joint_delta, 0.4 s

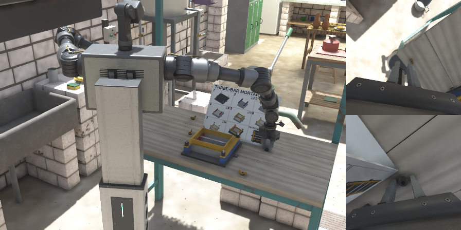R joints 55 77 -107 64 -39 13 -52, 295 -726 877, 0 0 -100, -69 -72 0, 36. L joints 99 28 -115 129 -69 -6 26, 399 199 1073, 0 0 -100, 31 -95 0, 20. Torso joints 916. Base. Camera -1524 -359 1933, 90 8 -43, 10 -100 1

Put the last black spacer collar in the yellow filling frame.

R500500500500500500500464 B500500500
